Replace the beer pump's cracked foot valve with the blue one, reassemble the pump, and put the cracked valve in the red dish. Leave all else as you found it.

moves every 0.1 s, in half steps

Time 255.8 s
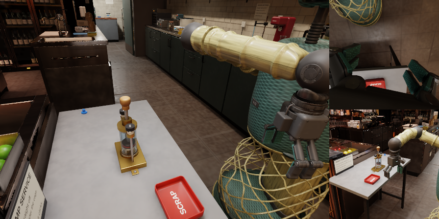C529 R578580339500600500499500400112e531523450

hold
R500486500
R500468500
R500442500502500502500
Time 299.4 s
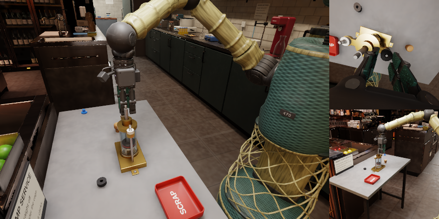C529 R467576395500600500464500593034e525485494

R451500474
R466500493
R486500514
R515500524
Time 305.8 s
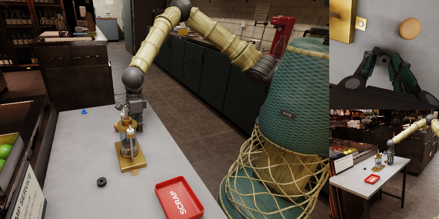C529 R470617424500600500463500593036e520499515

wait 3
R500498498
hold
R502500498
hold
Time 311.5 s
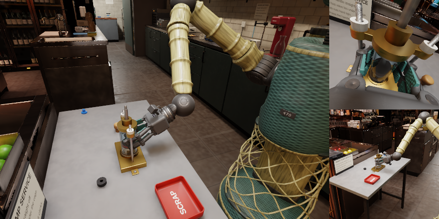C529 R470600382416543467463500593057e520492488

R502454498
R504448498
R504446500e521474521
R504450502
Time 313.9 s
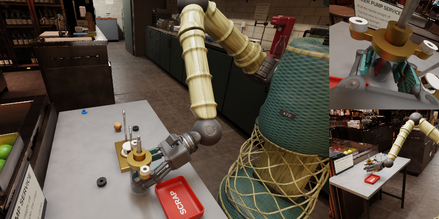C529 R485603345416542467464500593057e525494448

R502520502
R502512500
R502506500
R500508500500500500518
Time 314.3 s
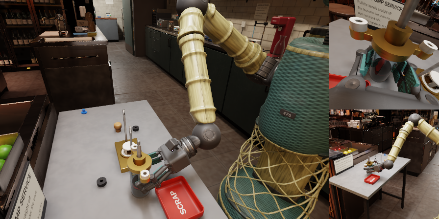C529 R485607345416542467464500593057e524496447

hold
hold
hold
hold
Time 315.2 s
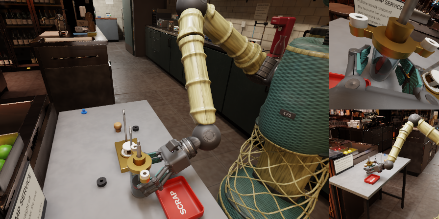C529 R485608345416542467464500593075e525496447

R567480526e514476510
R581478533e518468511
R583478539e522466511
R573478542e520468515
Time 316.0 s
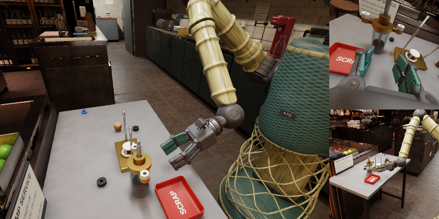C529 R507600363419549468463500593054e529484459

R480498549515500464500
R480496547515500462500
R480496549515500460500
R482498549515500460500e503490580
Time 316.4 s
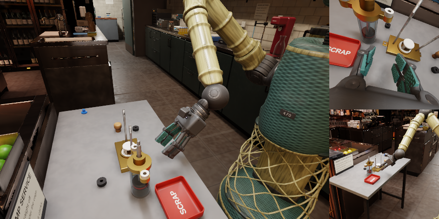C529 R504600372433569474463499593054e530480478

R482498547515500460500e498500574
R480498547515502460500e494510568
R479496545513502466500e490516562
R475496543511500472500e486522556
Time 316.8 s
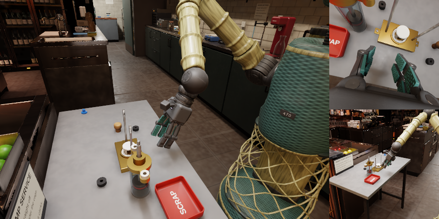C529 R499600384458589483464500593054e528481493

R465498537509500482500e485524544
R455500525506500488500
R448500506507500482500
R442500490511500474500
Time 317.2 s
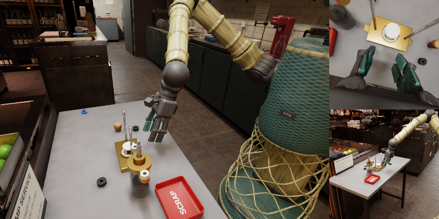C529 R490599389471595488463500593054e525487500

R441502480515500466500
R441502476515500464500e457556457
R443500476513500468500e461554455
R447504478509500478500e471544453
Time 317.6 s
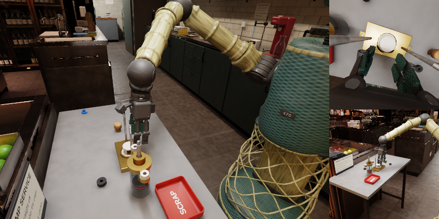C529 R477599385495600498463500593054e516498492

R457518481504500490500
R470532487
R486538494
R496536498
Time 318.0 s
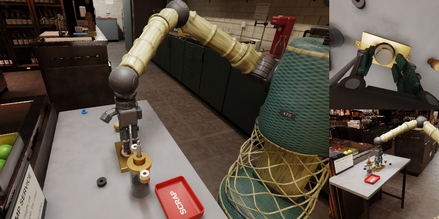C529 R470605382500600500463500593054e513504486

R502520498
R502506500500500500500
hold
hold
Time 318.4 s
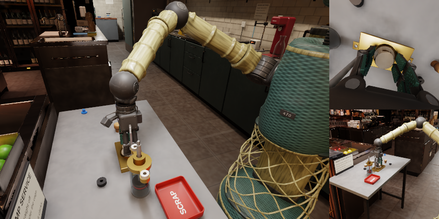C529 R470608382500600500463500593054e512505485

hold
hold
R502498500500500500460
R502498500500500500460
R502496500500500500460
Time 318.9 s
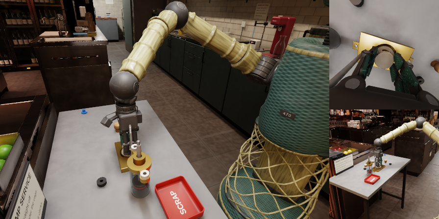C529 R470608382500600500463500593043e512505485

R500494500500500500490
R500482498500500500490
R500466498500500500490
R500452498
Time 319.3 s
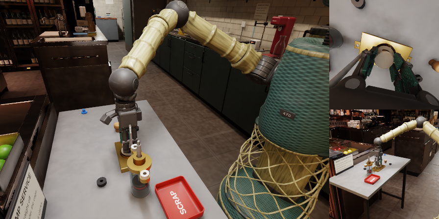C529 R470604382500600500463500593043e513504486

R492448496e506488504
R464466485e496504486
R437488474e489520464
R419502467e486532446
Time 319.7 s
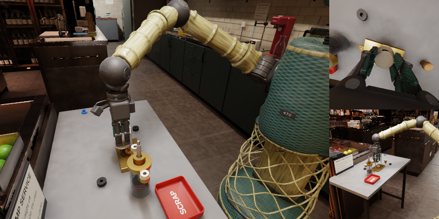C529 R463597379501600500463500593043e513504482

R415508465e484540441
R435534474
R461562483
R482566491
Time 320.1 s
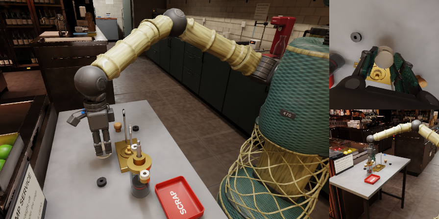C529 R448604374501600500463500593043e509513472

R494552498
R502536500
R502522500
R500510500
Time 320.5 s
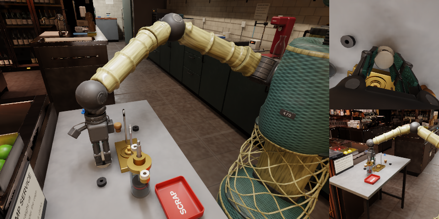C529 R448613373500600500463500593043e508517470

R500502500500500500511
hold
hold
hold
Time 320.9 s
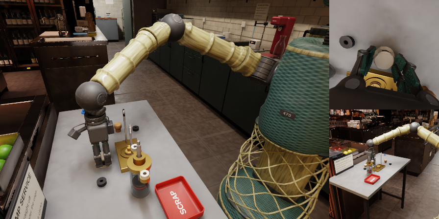C529 R448614373500600500463500593054e508517470

R502498500
hold
hold
R500476500
R504454502
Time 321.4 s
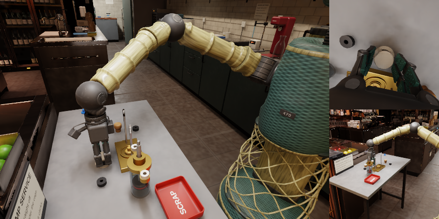C529 R448612373500600500463500593054e508516470

R526444509e511468526
R551450520500500500476e513462544
R573468528e516456557
R589490535e516460559
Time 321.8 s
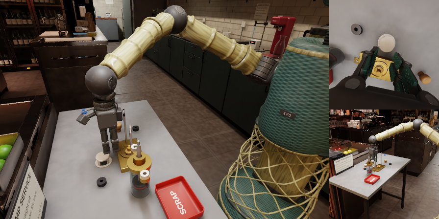C529 R457602377500600499463500593030e511508479

R579514531e511476546
R555528522e505492528
R530540511e498506510
R512538502e494512498
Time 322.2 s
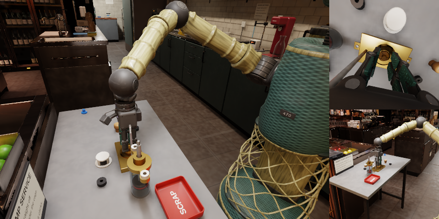C529 R470607382500600500463500593030e512505485

R502524500e494510496
hold
hold
hold
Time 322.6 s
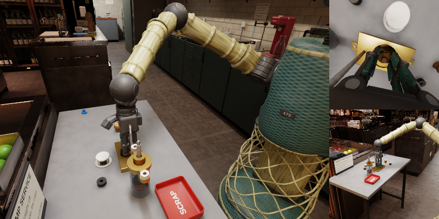C529 R470610382500600500463500593030e512506485

R500498500500500500470
hold
R502496500
R502492498
R502478498
R496466498
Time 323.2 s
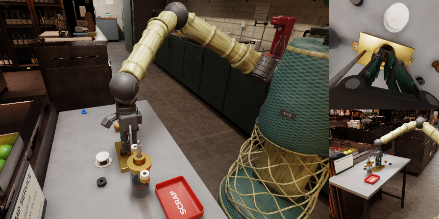C529 R470608382500600500463500593008e512505485

R476464491
R451472480
R423486476
R406498485e483538461
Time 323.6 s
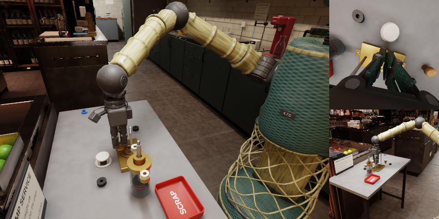C529 R460602379501600500463500593008e512507480

R405502517500500502500e482538487
R410506549e486530514
R420514563e485528526
R432528558e485532524
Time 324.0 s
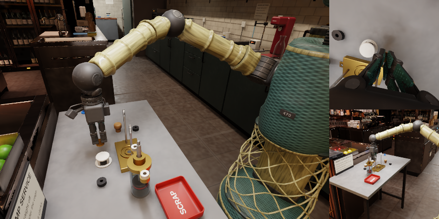C529 R440604387501600500463501593008e508514481

R461548535
R488554512
R500542502
R502526500
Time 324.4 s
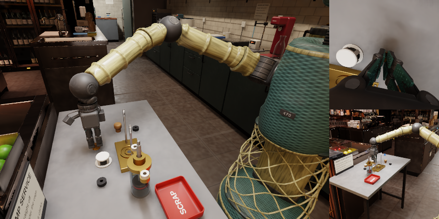C529 R435614391500600500463500593008e506520481

R502512500
R502510500500500500522
hold
hold
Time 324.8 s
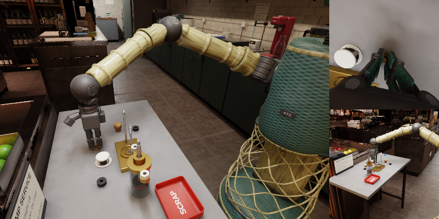C529 R435615391500600500463500593022e506520482

hold
hold
hold
hold
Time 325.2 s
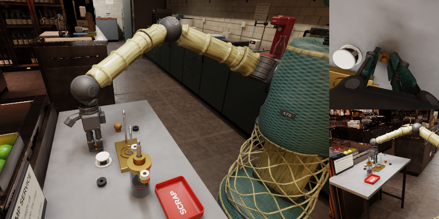C529 R435616391500600500463500593030e506520482

R500480500
R500458504
R489444522
R477448543500500500540
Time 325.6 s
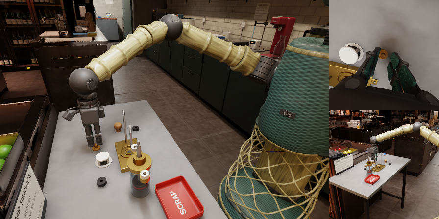C529 R434608393500600500463500593030e507517483

R464470569500500500540e499502546
R455492583500500500540
R451504590500500500534
R451504590
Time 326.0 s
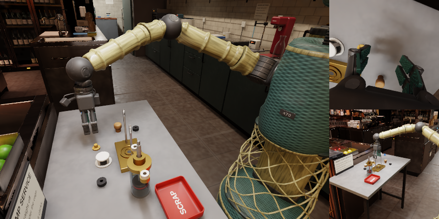C529 R425605410500600499463501593080e507518494

R451504590502500500500
R451504590e497522542
R449504590
R451504590
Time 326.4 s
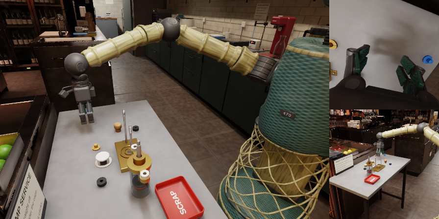C529 R414606430500600500463500593080e506522503

R451502588
R451500588
R453502587
R457504583e495526522
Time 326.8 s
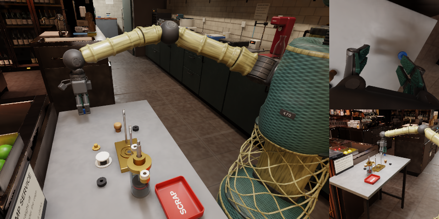C529 R403607449500600500463500593080e506526509

R466502563
R477500543
R489498518
R500498504
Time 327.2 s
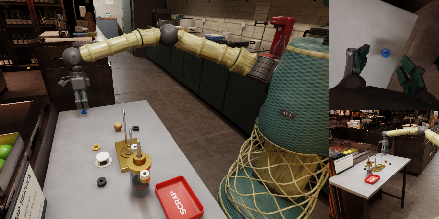C529 R398608460500600500463500593080e505530511

hold
hold
R500514500500500500460
R498530500500500500460
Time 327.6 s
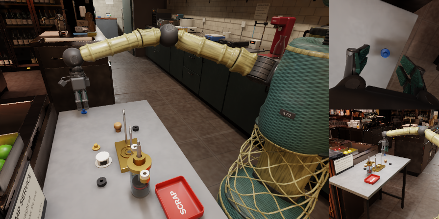C529 R398609460500600500463500593080e505530511

R496536502500500500460
R498528502500500500464
R500514502
R502504500500500500460
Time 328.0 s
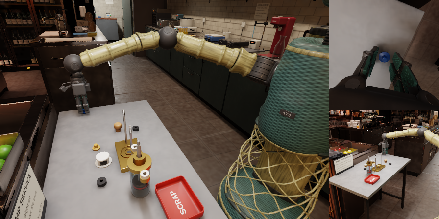C529 R397615460500600500463500593035e504533510

R502502500
hold
hold
R500480498
